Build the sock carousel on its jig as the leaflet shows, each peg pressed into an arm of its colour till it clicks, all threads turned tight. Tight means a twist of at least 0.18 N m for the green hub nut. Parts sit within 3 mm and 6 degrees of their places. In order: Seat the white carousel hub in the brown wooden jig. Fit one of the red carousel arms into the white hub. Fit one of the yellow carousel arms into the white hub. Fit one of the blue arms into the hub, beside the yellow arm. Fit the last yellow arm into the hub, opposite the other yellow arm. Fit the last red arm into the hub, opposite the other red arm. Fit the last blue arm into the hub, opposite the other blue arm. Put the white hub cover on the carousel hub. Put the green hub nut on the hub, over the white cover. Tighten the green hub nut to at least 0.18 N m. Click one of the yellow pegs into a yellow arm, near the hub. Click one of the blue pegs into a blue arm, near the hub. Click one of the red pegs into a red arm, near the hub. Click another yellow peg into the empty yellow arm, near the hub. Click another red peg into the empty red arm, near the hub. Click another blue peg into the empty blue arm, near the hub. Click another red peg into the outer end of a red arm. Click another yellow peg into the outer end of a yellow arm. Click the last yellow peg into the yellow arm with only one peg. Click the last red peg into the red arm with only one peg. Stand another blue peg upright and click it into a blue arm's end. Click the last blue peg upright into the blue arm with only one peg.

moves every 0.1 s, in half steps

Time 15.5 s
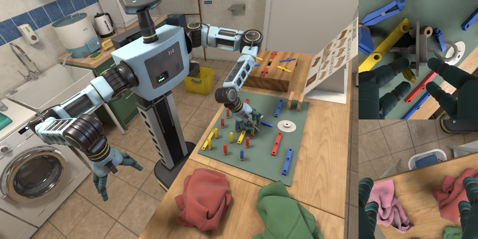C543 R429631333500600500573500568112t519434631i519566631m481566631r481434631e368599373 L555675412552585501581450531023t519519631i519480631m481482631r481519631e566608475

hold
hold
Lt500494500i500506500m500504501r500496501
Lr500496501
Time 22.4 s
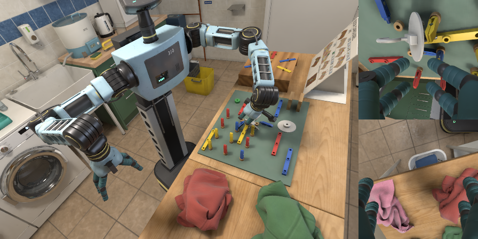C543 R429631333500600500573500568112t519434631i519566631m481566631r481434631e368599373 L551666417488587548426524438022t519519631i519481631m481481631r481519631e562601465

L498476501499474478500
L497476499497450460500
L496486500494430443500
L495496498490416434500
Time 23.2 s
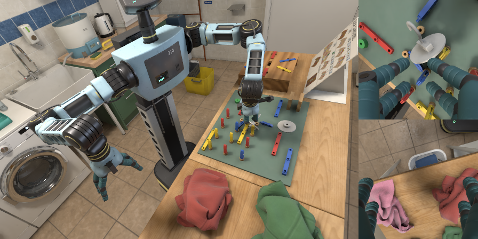C543 R429631333500600500573500568112t519434631i519566631m481566631r481434631e368599373 L550664415509593537513535407022t519519631i519481631m481481631r481519631e563594468

L495502498470404439500
L495502498465404443500
L497502497462404445500
L497502497458404447500
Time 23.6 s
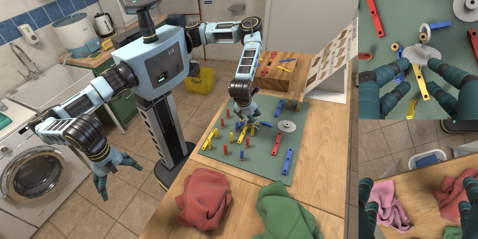C543 R429631333500600500573500568112t519434631i519566631m481566631r481434631e368599373 L550664414524593528569504428022t519519631i519481631m481481631r481519631e563592468

L497504497454404448500e494488492
L495502498452406452500
L495502498448408453500
L495504498444408455500
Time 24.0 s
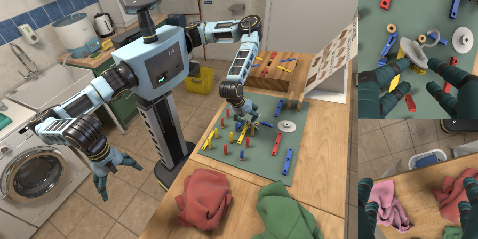C543 R429631333500600500573500568112t519434631i519566631m481566631r481434631e368599373 L549665413539590520591465479022t519519631i519481631m481481631r481519631e562590466

L497506497441412459500
L497510499445424466500
L498514501454440472500
L498512501470462483500
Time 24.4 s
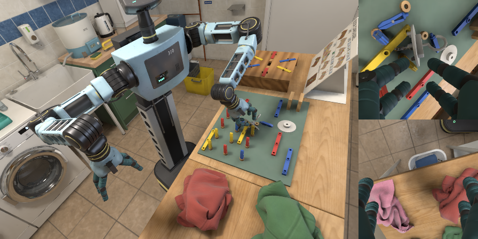C543 R429631333500600500573500568112t519434631i519566631m481566631r481434631e368599373 L549666412551585512579448534022t519519631i519481631m481481631r481519631e561592465

hold
hold
hold
hold
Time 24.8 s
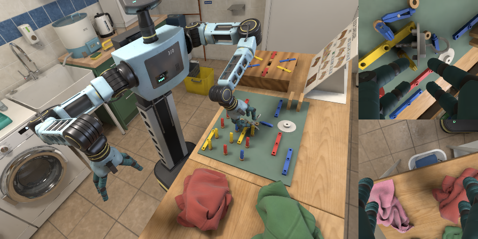C543 R429631333500600500573500568112t519434631i519566631m481566631r481434631e368599373 L549667412553584511573448544022t519519631i519481631m481481631r481519631e561593464

L508508503499500503500
L515518504499498503500
L524530504
L527536505499498503500
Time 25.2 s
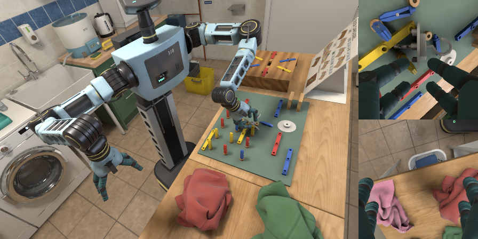C543 R429631333500600500573500568112t519434631i519566631m481566631r481434631e368599373 L551670412552585511574449544022t519519631i519481631m481481631r481519631e562594465

L527534505
L520528506498500501500
L511518506
hold
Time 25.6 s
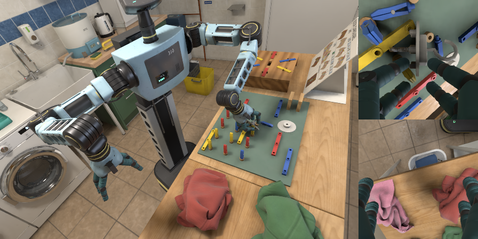C543 R429631333500600500573500568112t519434631i519566631m481566631r481434631e368599373 L555675413551585511574450545022t519519631i519481631m481481631r481519631e563596466

hold
hold
Lt500496500i500506500m500505500r500495500
hold
Lt500496500i500506500m500505500r500495500
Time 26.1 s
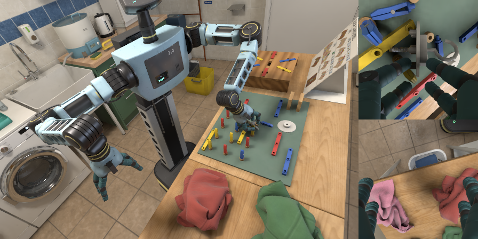C543 R429631333500600500573500568112t519434631i519566631m481566631r481434631e368599373 L555675412551585511574450545015t519516631i519485631m481484631r481516631e563597466

Lt500496500i500506500m500505500r500495500
Lt500496500i500506500m500505500r500495500
Lt500496501i500506500m500505500r500495500
Lt500496501i500506500m500505500r500495500
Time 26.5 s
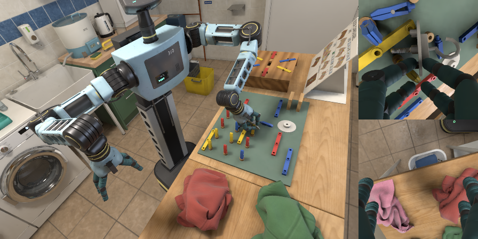C543 R429631333500600500573500568112t519434631i519566631m481566631r481434631e368599373 L555675412551585511574450545006t519512631i519491631m481489631r481511631e563597466

Lt500495500m500506500r500495500
Lt500498499i500502499m500501499
Lt500488494i500518490m500516492r500484492
Lt500478487i500533476m500530479r500470479
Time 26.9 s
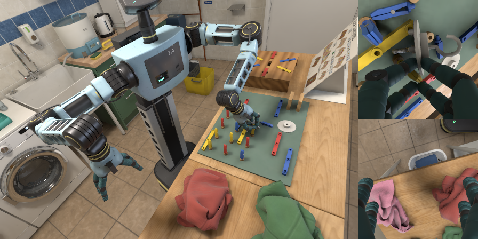C543 R429631333500600500573500568112t519434631i519566631m481566631r481434631e368599373 L555675412551585511574450545000t519509631i519494631m481494630r481504630e563597466

Lt500471480i500541464m500537469r500465469
Li500540466m500536469
Lt499473482m500537469r500466470
hold
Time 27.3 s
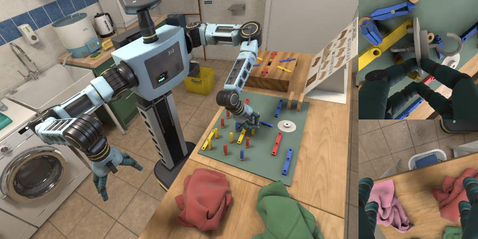C543 R429631333500600500573500568112t519434631i519566631m481566631r481434631e368599373 L555675413551585511574450545000t519508630i519495631m481495630r481503629e563597466

Li500540465
hold
hold
hold
L496490502t500485493i500524486m500522487r500479487
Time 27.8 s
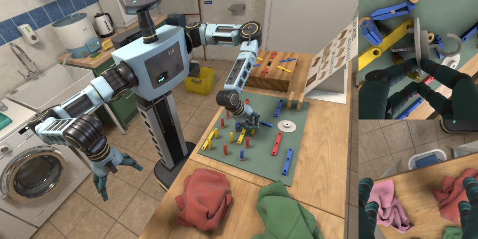C543 R429631333500600500573500568112t519434631i519566631m481566631r481434631e368599373 L555675412551585511574450545000t519508630i519495631m481495630r481504629e563597466

L489480501t501500500i500499500m500500499r500499500
L481466498t500502500i500498500m500498500r500502500
L474458496t500504500i500496500m500496500r500504500
L475460498t499510500i500489499m500491500r500511500
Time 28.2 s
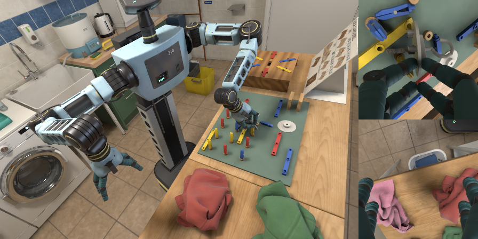C543 R429631333500600500573500568112t519434631i519566631m481566631r481434631e368599373 L552671412551585511574450545003t519511630i519491631m481491631r481507630e562595466

L482470499t500511500i500487499m500491500r500511500
L489482501t500506501i500491500m500492501r500509501
Lt500501500i500497500
Lt500499500r500503500
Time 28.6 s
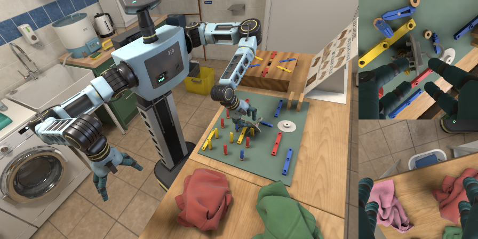C543 R429631333500600500573500568112t519434631i519566631m481566631r481434631e368599373 L550667411551585511574450545023t519520631i519481631m481482631r481517631e562593465

Lm500499500r500502500
hold
hold
L509500496507492510500
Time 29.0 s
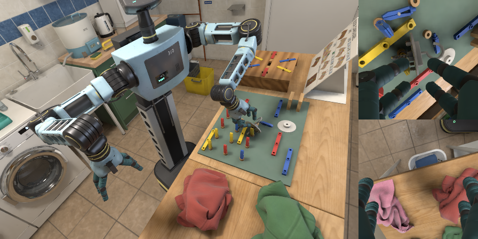C543 R429631333500600500573500568112t519434631i519566631m481566631r481434631e368599373 L550667411551585511574450545022t519519631i519481631m481482631r481519631e562593465

L518500487514484522500
L529502476522472538500
L536504468527464549500
L547512459523466546500
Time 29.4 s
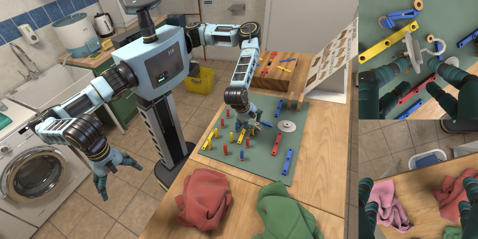C543 R429631333500600500573500568112t519434631i519566631m481566631r481434631e368599373 L553667408532591527576458550022t519519631i519481631m481481631r481519631e560596462

L553518453517474536500
L549522458507486521500
L538520467
L523512483
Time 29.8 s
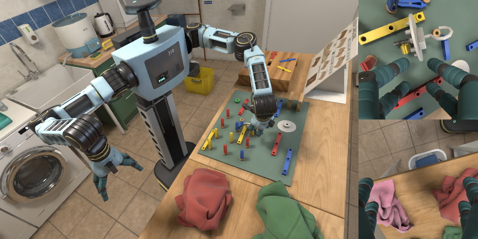C543 R429631333500600500573500568112t519434631i519566631m481566631r481434631e368599373 L561671400512592538576467556022t519519631i519481631m481481631r481519631e554602455

hold
L504502500
hold
L501500502
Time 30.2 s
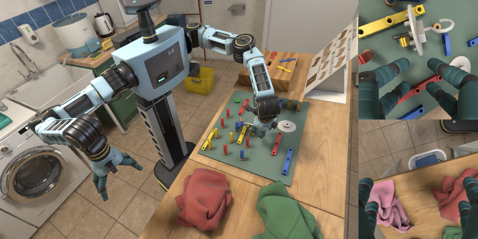C543 R429631333500600500573500568112t519434631i519566631m481566631r481434631e368599373 L562672399513592537576467556022t519519631i519481631m481481631r481519631e553603454

hold
L501502506498494496500
L503508512498482490500
L505518520498470486500
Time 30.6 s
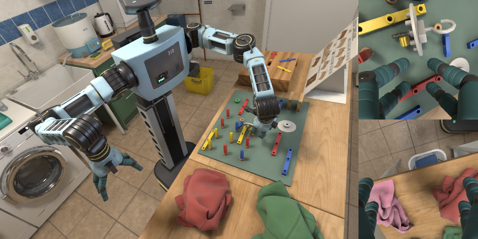C543 R429631333500600500573500568112t519434631i519566631m481566631r481434631e368599373 L563673400514592537571465561022t519519631i519481631m481481631r481519631e553603454

L506528528497464484500
L507536530498468486500
L508536527
L507528519
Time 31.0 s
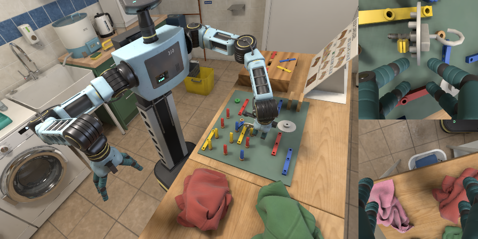C543 R429631333500600500573500568112t519434631i519566631m481566631r481434631e368599373 L564678404515591539558461572022t519519631i519481631m481481631r481519631e555605456

L503516512
hold
hold
hold
Lt500496500i500504500m500506500r500496500
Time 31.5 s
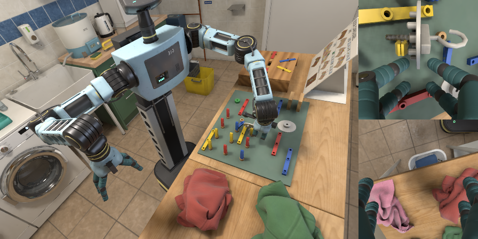C543 R429631333500600500573500568112t519434631i519566631m481566631r481434631e368599373 L564680405514591539557460572022t519519631i519481631m481482631r481519631e555606457

hold
Lt500496500i500504500r500496500
Lt500496500i500504500m500506500r500496500
Lt500496500i500504500m500506500r500496500
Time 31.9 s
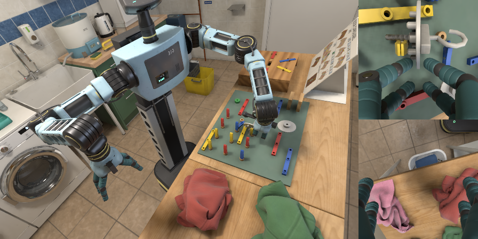C543 R429631333500600500573500568112t519434631i519566631m481566631r481434631e368599373 L564680405514591539558460572011t519514631i519486631m481489631r481514631e555606457

Lt500496500i500504500m500506500r500496500
Lt500496500i500504500m500506499r500496500
Lt500496500i500504500r500496500
Lt500496500i500504500m500503500r500496500
